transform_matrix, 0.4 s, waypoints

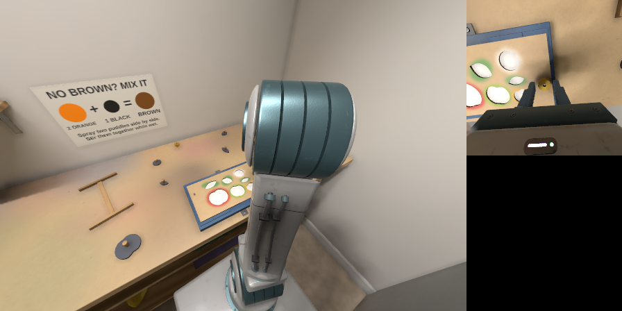R 329 -227 53, 1 -1 -100, -10 -100 1, 37. Base. Head -31 40. Camera -4 106 533, 65 -40 -65, -52 -85 0
matrix: 0.995 -0.099 0.007 0.329 -0.099 -0.995 -0.006 -0.227 0.008 0.005 -1.000 0.053; gripper: 0.037
base: 0.000 0.000 0.000
head: -0.548 0.707

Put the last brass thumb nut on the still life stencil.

matrix: 0.892 0.450 0.032 0.404 0.449 -0.893 0.042 -0.185 0.047 -0.023 -0.999 0.068; gripper: 0.042
